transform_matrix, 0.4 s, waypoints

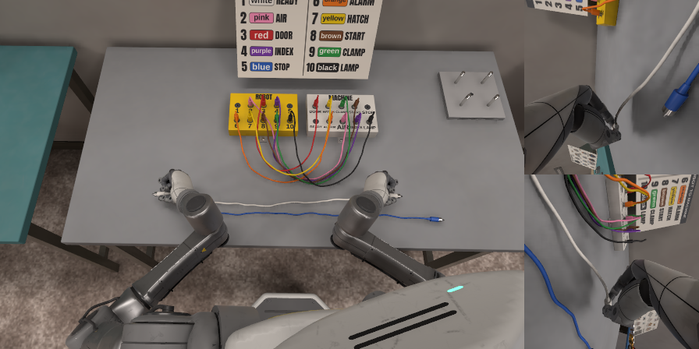R 475 -248 54, 0 -74 -67, 100 1 -2, 2, tips 16 37 133, 18 63 134, 7 49 67, -11 47 60. L 471 404 53, -2 75 -67, -100 -2 1, 1, tips 16 -38 135, 17 -62 137, 7 -49 67, -11 -47 60. Base. Camera 107 113 1040, 40 1 -92, 2 -100 0
right matrix: -0.021 1.000 -0.001 0.475 0.670 0.013 -0.742 -0.248 -0.742 -0.016 -0.670 0.054; gripper: 0.002; thumb: 0.016 0.037 0.133; index: 0.018 0.063 0.134; middle: 0.007 0.049 0.067; ring: -0.011 0.047 0.060
left matrix: 0.007 -1.000 -0.015 0.471 -0.666 -0.016 0.746 0.404 -0.746 0.005 -0.666 0.053; gripper: 0.001; thumb: 0.016 -0.038 0.135; index: 0.017 -0.062 0.137; middle: 0.007 -0.049 0.067; ring: -0.011 -0.047 0.060
base: 0.000 0.000 0.000

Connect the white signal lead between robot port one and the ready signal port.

right matrix: -0.025 1.000 -0.005 0.476 0.686 0.014 -0.728 -0.247 -0.727 -0.021 -0.686 0.058; gripper: 0.000; thumb: 0.016 0.046 0.130; index: 0.019 0.054 0.131; ring: -0.011 0.046 0.060
left matrix: 0.012 -1.000 -0.013 0.473 -0.683 -0.018 0.730 0.402 -0.730 0.000 -0.684 0.058; gripper: 0.000; thumb: 0.018 -0.054 0.130; index: 0.020 -0.045 0.131; ring: -0.011 -0.046 0.060
